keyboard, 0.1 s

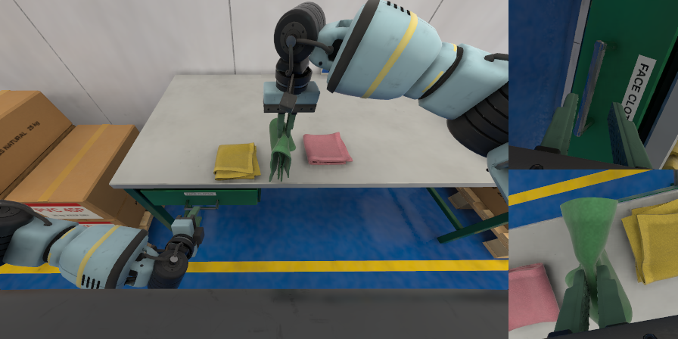R 76 295 353, 0 100 0, -100 0 -1, 9. L -190 546 234, 0 50 86, -2 -86 50, 31. Base. Head 0 52. Camera 1265, 0 79 62, 100 0 0

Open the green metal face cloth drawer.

R> x4 L> f2 w2
